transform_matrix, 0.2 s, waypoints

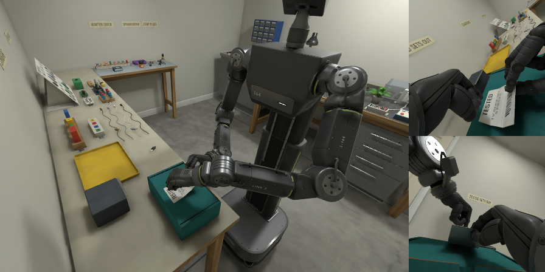R 496 -30 119, 90 28 -34, 42 -32 85, 0, tips 13 35 104, 20 44 105, 4 42 104, -9 36 47, -18 35 43. L 569 -16 119, 23 -29 -93, -58 73 -37, 0, tips 18 -37 68, 14 -41 105, 6 -37 62, -9 -34 56, -19 -33 50. Base. Camera 776 367 627, -54 -62 -57, -78 63 4
right matrix: -0.131 0.422 0.897 0.496 0.904 -0.321 0.283 -0.030 0.408 0.848 -0.339 0.119; gripper: 0.000; thumb: 0.013 0.035 0.104; index: 0.020 0.044 0.105; middle: 0.004 0.042 0.104; ring: -0.009 0.036 0.047; little: -0.018 0.035 0.043
left matrix: -0.783 -0.578 0.231 0.569 -0.623 0.727 -0.291 -0.016 0.001 -0.371 -0.929 0.119; gripper: 0.000; thumb: 0.018 -0.037 0.068; index: 0.014 -0.041 0.105; middle: 0.006 -0.037 0.062; ring: -0.009 -0.034 0.056; little: -0.019 -0.033 0.050
base: 0.000 0.000 0.000

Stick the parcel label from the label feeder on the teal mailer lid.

right matrix: -0.131 0.422 0.897 0.495 0.904 -0.321 0.283 -0.030 0.408 0.848 -0.339 0.119; thumb: 0.013 0.040 0.102; index: 0.019 0.039 0.103; middle: 0.004 0.037 0.101; little: -0.018 0.035 0.042
left matrix: -0.783 -0.578 0.231 0.569 -0.622 0.727 -0.291 -0.016 0.001 -0.371 -0.929 0.107; thumb: 0.017 -0.038 0.068
